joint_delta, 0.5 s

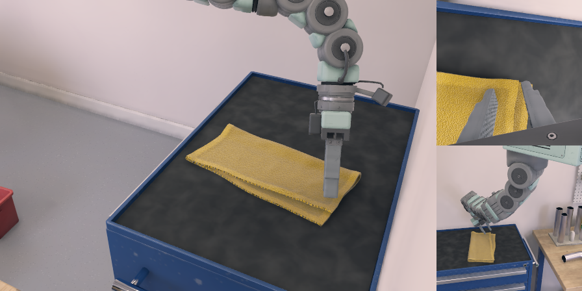R joints -18 16 20 7 -2 -28 8, 650 -279 1003, -8 -45 -89, -34 -83 45, 35. Torso joints 556. Camera 336 -884 1555, 14 80 -58, 99 -15 2

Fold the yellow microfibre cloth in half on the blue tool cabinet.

R600502498508642498266505
